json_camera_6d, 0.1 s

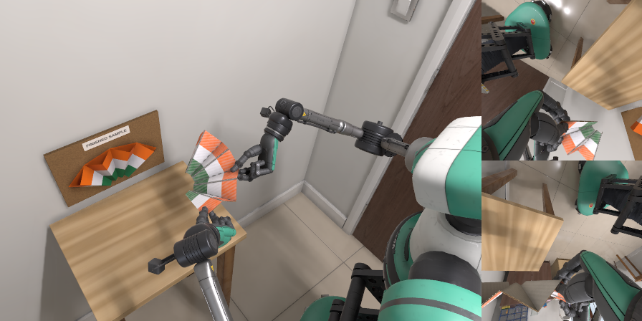R -13 30 1002, -87 43 -26, 30 86 42, 0, tips 14 40 124, 23 50 125, 6 50 125, -10 43 56, -22 42 51. L -83 128 895, -19 -57 80, -46 -67 -58, 0, tips 14 -39 123, 24 -49 124, 6 -50 125, -10 -43 56, -22 -42 51. Base. Camera 1002, 6 -68 -73
{"right": {"position": [-0.013, 0.030, 1.002], "rotation": [-0.401, -0.291, 0.869, 0.296, 0.856, 0.424], "gripper": 0.000, "thumb": [0.014, 0.040, 0.124], "index": [0.023, 0.050, 0.125], "middle": [0.006, 0.050, 0.125], "ring": [-0.010, 0.043, 0.056], "little": [-0.022, 0.042, 0.051]}, "left": {"position": [-0.083, 0.128, 0.895], "rotation": [-0.869, 0.476, 0.135, -0.459, -0.673, -0.580], "gripper": 0.000, "thumb": [0.014, -0.039, 0.123], "index": [0.024, -0.049, 0.124], "middle": [0.006, -0.050, 0.125], "ring": [-0.010, -0.043, 0.056], "little": [-0.022, -0.042, 0.051]}, "base": [0.000, 0.000, 0.000]}

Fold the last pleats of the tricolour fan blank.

{"right": {"position": [-0.012, 0.037, 1.002], "rotation": [-0.361, -0.182, 0.915, 0.243, 0.929, 0.280], "gripper": 0.000, "thumb": [0.018, 0.072, 0.107], "index": [0.019, 0.034, 0.117], "middle": [0.004, 0.033, 0.115], "ring": [-0.011, 0.042, 0.056], "little": [-0.021, 0.041, 0.051]}, "left": {"position": [-0.076, 0.129, 0.902], "rotation": [-0.793, 0.572, 0.210, -0.554, -0.533, -0.640], "gripper": 0.000, "thumb": [0.019, -0.072, 0.107], "index": [0.020, -0.037, 0.119], "middle": [0.004, -0.033, 0.114], "ring": [-0.010, -0.044, 0.055], "little": [-0.021, -0.041, 0.052]}, "base": [0.000, 0.000, 0.000]}
